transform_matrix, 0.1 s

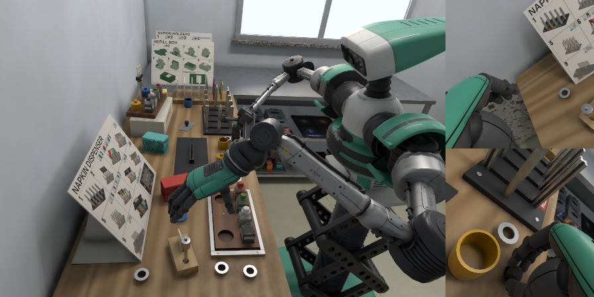R 376 -417 25, 0 -1 -100, 0 -100 1, 14, tips 15 31 124, 25 59 126, 6 61 125, -10 40 61, -21 40 55. L 558 321 303, 0 -1 -100, -100 0 0, 96, tips 15 12 123, 21 -106 124, 4 -106 125, -13 -107 122, -28 -104 102. Base. Camera 587 791 751, -11 -84 -53, -99 8 7
right matrix: 1.000 0.002 0.002 0.376 0.002 -1.000 -0.007 -0.417 0.002 0.007 -1.000 0.025; gripper: 0.014; thumb: 0.015 0.031 0.124; index: 0.025 0.059 0.126; middle: 0.006 0.061 0.125; ring: -0.010 0.040 0.061; little: -0.021 0.040 0.055
left matrix: -0.002 -1.000 0.002 0.558 -1.000 0.002 -0.005 0.321 0.005 -0.002 -1.000 0.303; gripper: 0.096; thumb: 0.015 0.012 0.123; index: 0.021 -0.106 0.124; middle: 0.004 -0.106 0.125; ring: -0.013 -0.107 0.122; little: -0.028 -0.104 0.102
base: 0.000 0.000 0.000

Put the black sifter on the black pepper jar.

right matrix: 0.999 0.045 0.003 0.377 0.045 -0.999 -0.006 -0.398 0.002 0.007 -1.000 0.045; gripper: 0.000; thumb: 0.017 0.039 0.122; index: 0.023 0.053 0.124; middle: 0.006 0.058 0.124; ring: -0.010 0.040 0.060; little: -0.021 0.040 0.053
